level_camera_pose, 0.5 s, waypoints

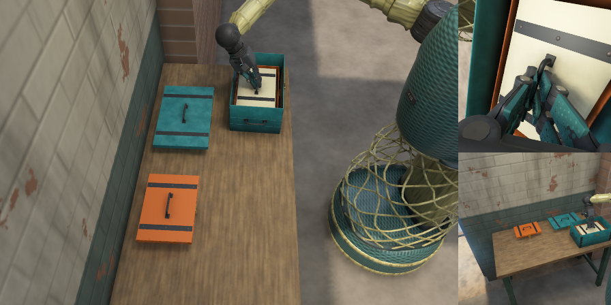R 102 1063 1125, 48 88 -5, -88 48 7, 6. Camera 1191, 0 81 59, 100 0 0
R525766531548588495412548507006

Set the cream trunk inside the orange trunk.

R526775531548588495412548507000
